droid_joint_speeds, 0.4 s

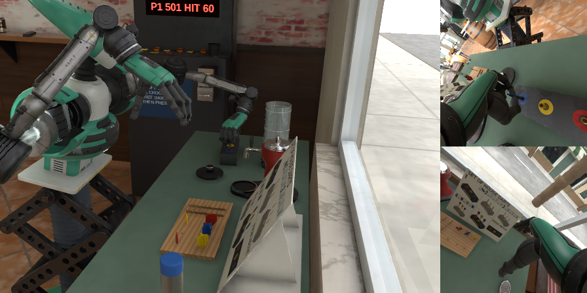R joints 112 79 -50 117 93 -105 36, 402 -327 406, 0 0 -100, 100 0 0, 96, tips 15 -12 123, 21 106 124, 4 106 125, -13 107 122, -28 104 102. L joints 111 63 -117 71 133 -96 -131, 470 387 77, 6 -7 -100, 67 74 -1, 0, tips 20 -37 105, 20 -54 107, 6 -45 63, -10 -43 56, -22 -42 50. Torso joints 198. Base. Camera 662 -1153 669, -14 92 -36, 99 16 2

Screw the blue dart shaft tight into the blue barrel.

[0.00, 0.01, 0.00, 0.01, 0.01, 0.00, 0.00, 0.00, 0.000, 0.000, 0.000, 0.000, 0.000, 0.000, 0.000, 0.000, 0.000, 0.000, 0.000, 0.000, 0.000, 0.000, 0.000, 0.06, 0.07, -0.03, 0.06, 0.04, 0.06, 0.13, 1.00, 0.000, 0.021, 0.008, 0.000, -0.021, 0.010, 0.000, 0.000, 0.000, 0.000, 0.000, 0.000, 0.000, 0.000, 0.000, 0.000, 0.000, 0.000, 0.000]
